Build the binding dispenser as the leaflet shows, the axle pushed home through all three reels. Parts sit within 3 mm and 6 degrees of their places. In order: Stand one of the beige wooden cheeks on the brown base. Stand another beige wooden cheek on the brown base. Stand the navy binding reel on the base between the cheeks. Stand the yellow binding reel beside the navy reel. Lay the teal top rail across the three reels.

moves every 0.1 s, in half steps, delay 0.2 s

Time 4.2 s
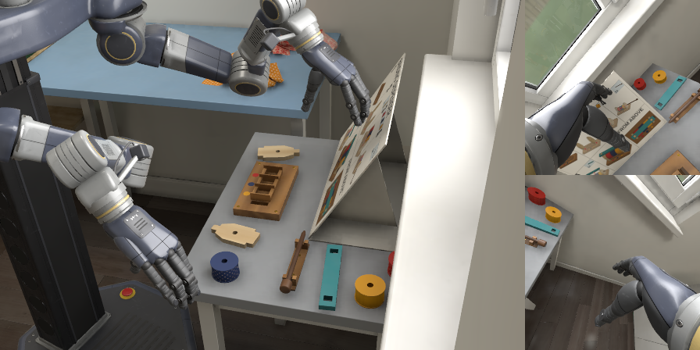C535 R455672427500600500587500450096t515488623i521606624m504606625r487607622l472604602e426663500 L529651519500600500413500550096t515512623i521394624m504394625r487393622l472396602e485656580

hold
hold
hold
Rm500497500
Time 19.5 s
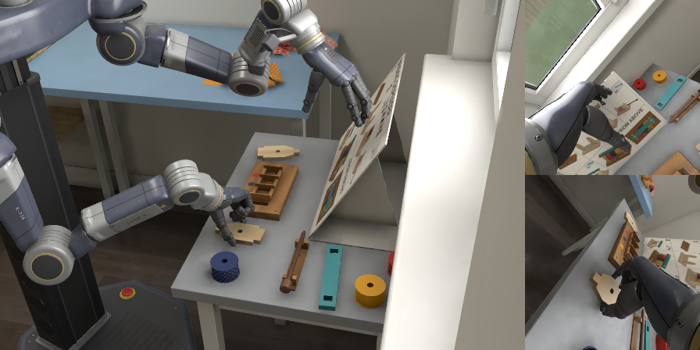C535 R477718510530595492528500596036t514511624i514580625m506543574r490540566l479539560e389697471 L529651519500600500413500550096t515512623i521394624m504394625r487393622l472396602e485656580

Rt501511500i501490499m500500498r500500498l500501498
Rt502518498i502483497m500500497r500500497l501500497
R498500499t502519498i502482497m500500497l501500497
R500484502t502521497i502481497m500500497r500500497l501500497
R504462507500500502500m500500497r500500497
R514446517505504503500m500500497r500500497l500500498
R521444526510506506500m500500497r500500497l500500498
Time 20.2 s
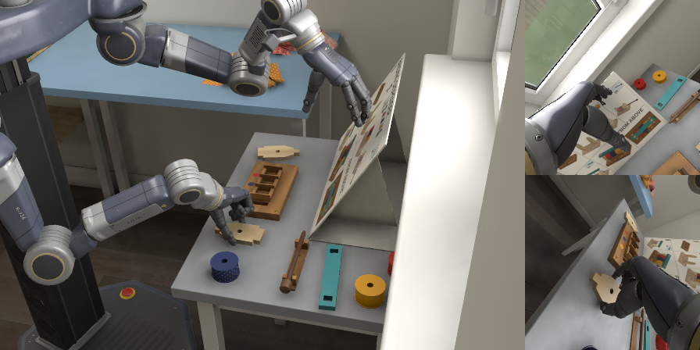C535 R477717511530595492528500596033t515513624i515578625m506544571r490540563l479539556e390697471 L530651519500600500413500550096t515512623i521394624m504394625r487393622l472396602e485656580

R517462519519512512500
R510482506527516516500i502480496m500500497r500501497l500501498
R504490499529518518500
R504492499529518518500m500500497
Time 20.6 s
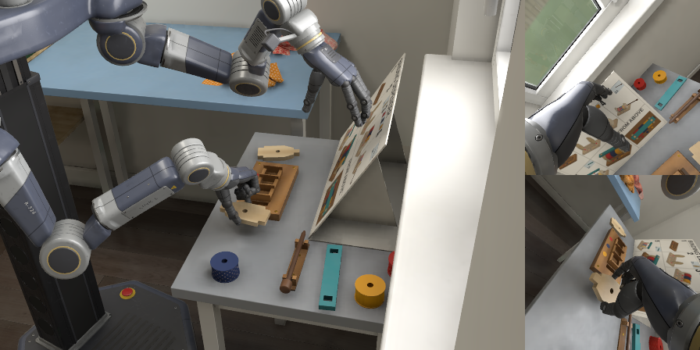C535 R481707515524597498533494594033t515513624i515578625m506544567r491540559l479539554e398693471 L530651519500600500413500550096t515512623i521394624m504394625r487393622l472396602e485656580

R504494501529518518500m500501498r499501499l500501499
R504494501527518518500
R504494499527520516500
R502494500529520516500m500501499r500501499l500501499
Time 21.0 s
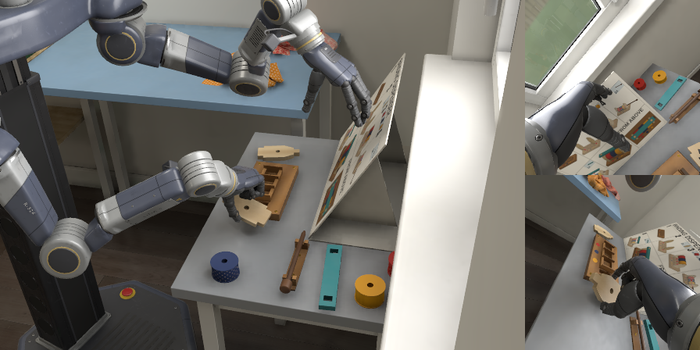C535 R482705516512598517547479586033t515513624i515578625m506544564r490541557l479540552e398693471 L529651519500600500413500550096t515512623i521394624m504394625r487393622l472396602e485656580

R502494500529518518500
R504494501529518518500
R504494501527518518500
R502494500527518518500
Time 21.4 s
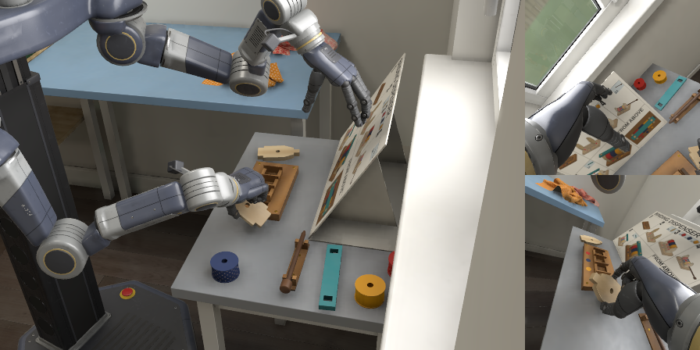C535 R483704517503593537562470572034t515513624i515578625m506545563r490542556l478542551e397694472 L529651519500600500413500550096t515512623i521394624m504394625r487393622l472396602e485656580

R502496500529518518500
R502498501529518518500
R502496501527518516500
R500496502527518516500
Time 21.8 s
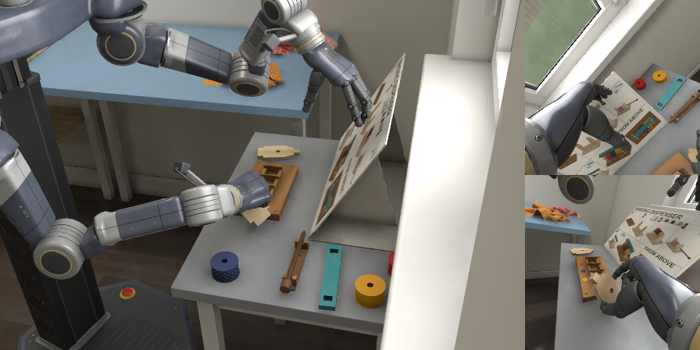C535 R484703518496583556576466555034t515513624i515578625m506545563r490542556l478542551e395695473 L530651519500600500413500550096t515512623i521394624m504394625r487393622l472396602e485656580

R502496501529520518500
R502498501529518518500
R500498500529518518500
R500496502527518518500
